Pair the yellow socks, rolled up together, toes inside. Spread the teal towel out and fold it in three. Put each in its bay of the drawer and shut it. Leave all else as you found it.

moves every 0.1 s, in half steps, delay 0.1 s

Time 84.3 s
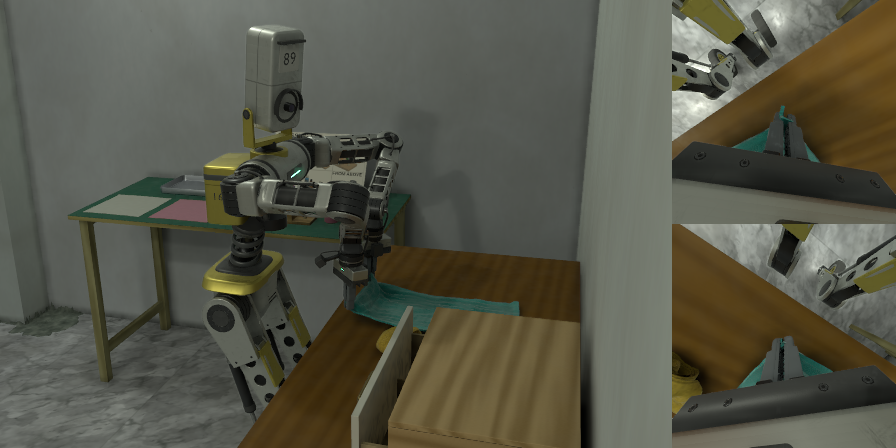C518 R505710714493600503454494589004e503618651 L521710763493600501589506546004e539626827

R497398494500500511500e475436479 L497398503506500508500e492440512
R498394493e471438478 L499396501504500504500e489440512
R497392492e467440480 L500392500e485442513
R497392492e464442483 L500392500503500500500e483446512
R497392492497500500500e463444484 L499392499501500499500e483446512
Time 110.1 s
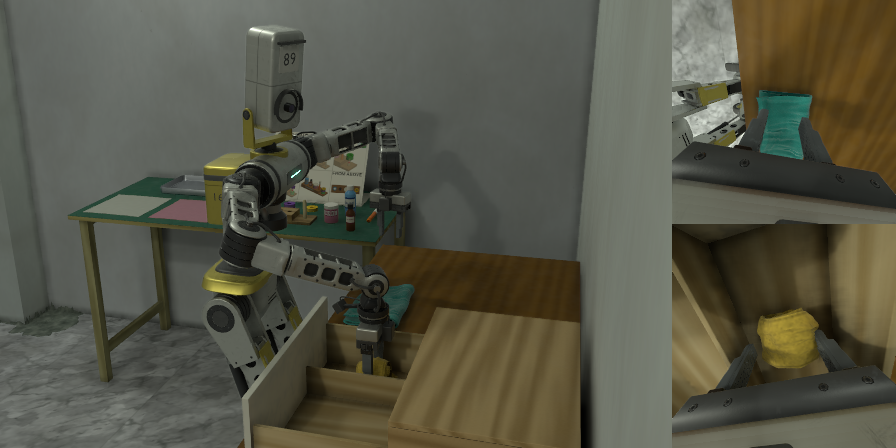C518 R517708619500600500531500595080e449631614 L537681763500600500588500453044e533615835

R500408503500498500500
R502408516500490500497
R507416537499480501500
R513444570499462501494
R518476600501446501488e541488506
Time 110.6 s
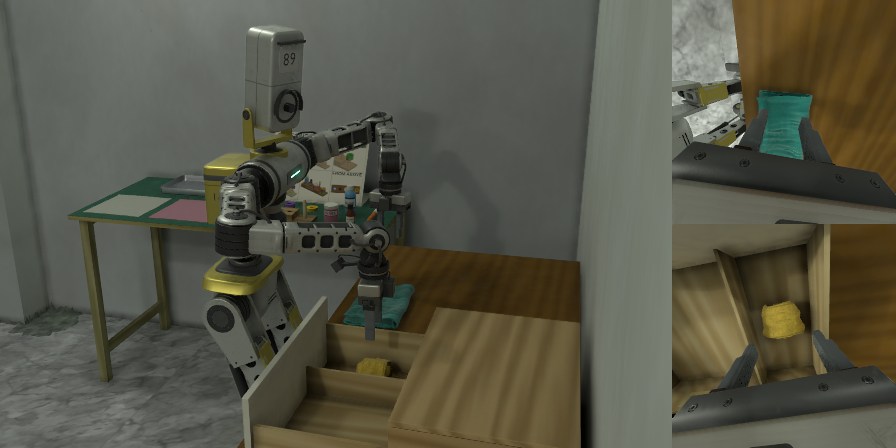C518 R518684628500600499515501599071e447625614 L537681763500600500588500453044e533615834

R520498615501436501500e553488508
R522504620500434500494
R520510618500434500500
R516516617501436501500
R509526613501442501500
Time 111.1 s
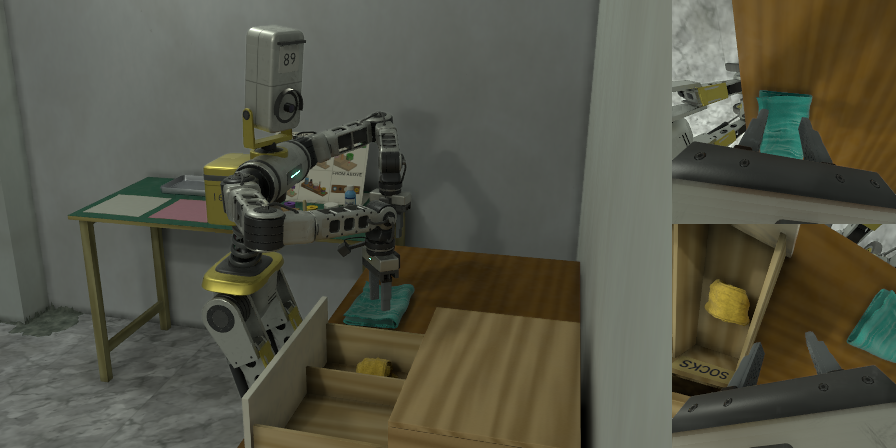C518 R523685659500600499456500590059e464625618 L537681763500600500588500453044e533615834

R505532609501446499500e570508531
R499542606501450499500
R494548602500452500497
R492552599501454501500
R491552596503456500500
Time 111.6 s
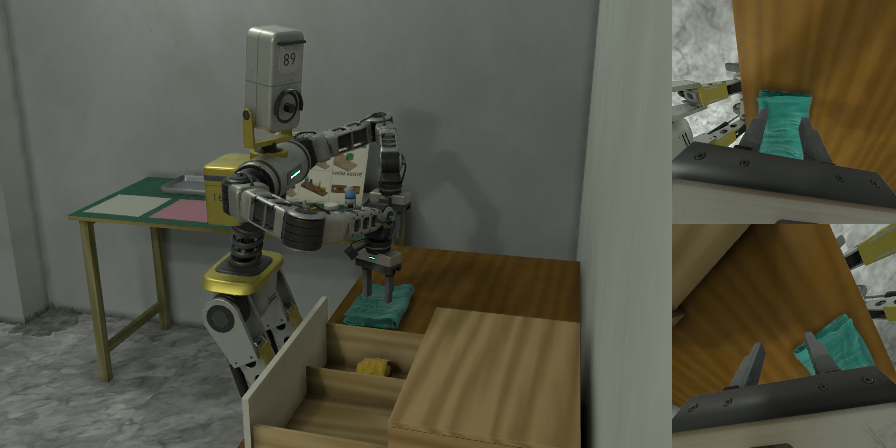C518 R522697687499600499420500560056e484630628 L537681763500600500588500453044e533615834

R491550594501458499500
R493546587500460500500e558524558
R495536567500468500500
R497524547501478499500
R496514524
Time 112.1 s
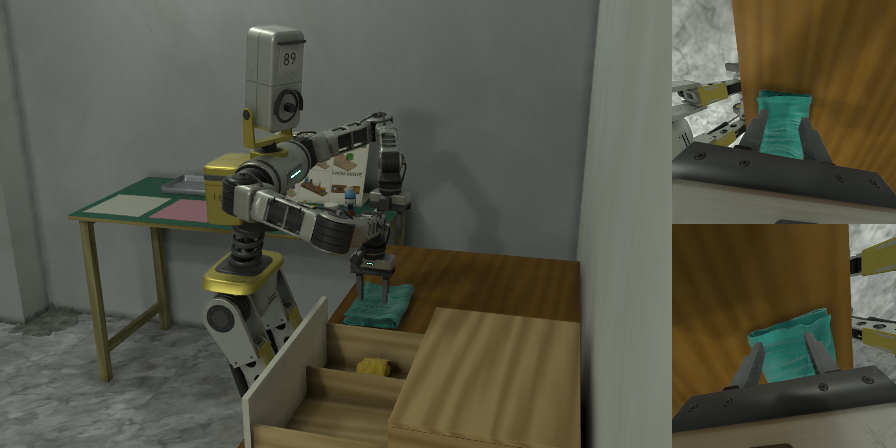C518 R521707706500600499406500533056e496635640 L537681763500600500588500453044e533615834

hold
R501500499500500500500
R501498499
R501502501
R503522506
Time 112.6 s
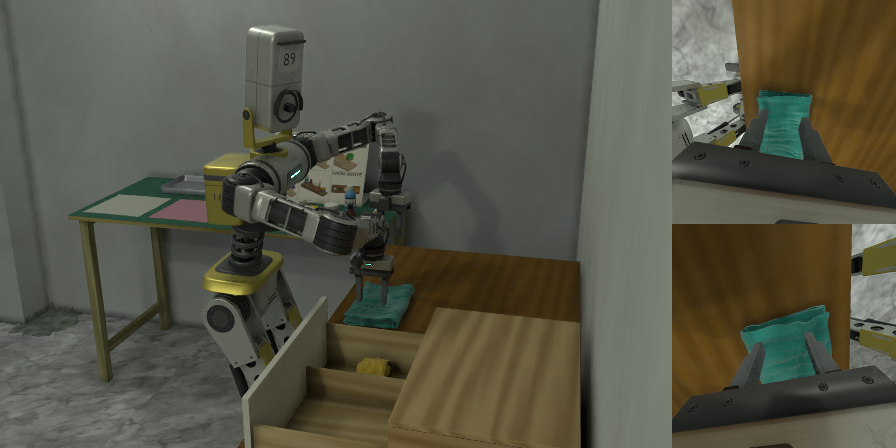C518 R521708709500600500405500530056e497637642 L537681763500600500588500453044e533615834

R503544511
R502554513
R503554511
R502544507
R500532503500500500482
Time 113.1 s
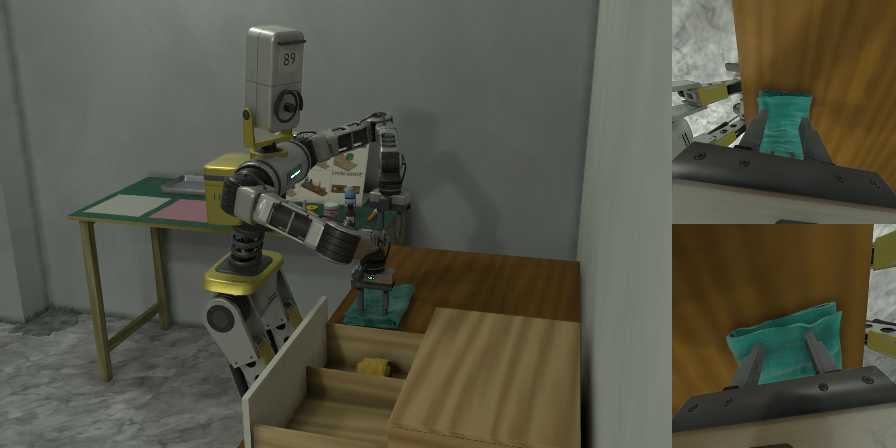C518 R521721711500600500405500530056e499644646 L537681763500600500588500453044e533615835

R499518499
R497512497500500500490
R496512493500500500490
R496510493500500503490
R495510490500500503490
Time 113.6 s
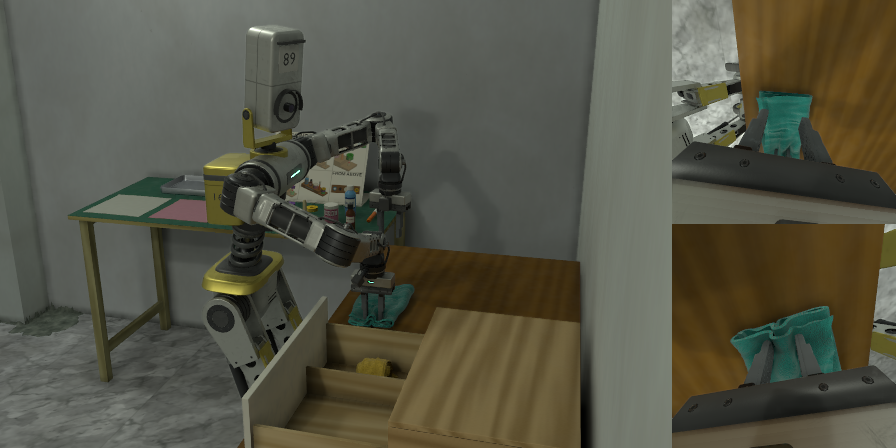C518 R522722711501600500405501530029e498645646 L537681763500600500588500453044e533615835

R495512490499500501490
R494512492499500501490
R496512493499502501490
R497512494499502501493
R496512496499500501493
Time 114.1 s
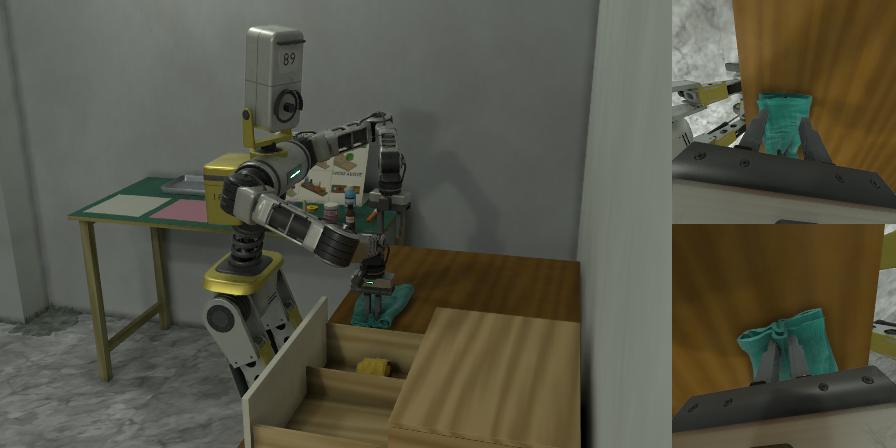C518 R521722710501600501405501530012e498645645 L537681763500600500588500453044e533615835

R496512496499500501494
R496512496499500501494
R496512496499502501495
hold
hold
R497488492
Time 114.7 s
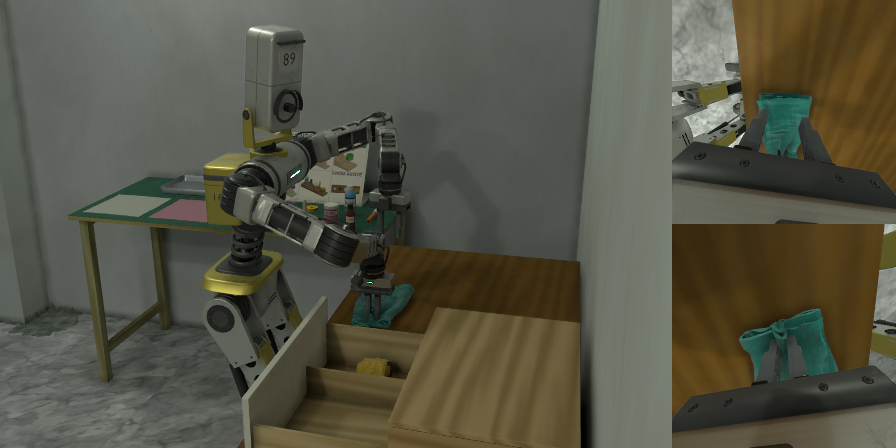C518 R521722710501600501405501530011e498645645 L537681763500600500588500453044e533615834

R498460487e500470489
R502430486499500501500
R504408487
R502400486
R504398484
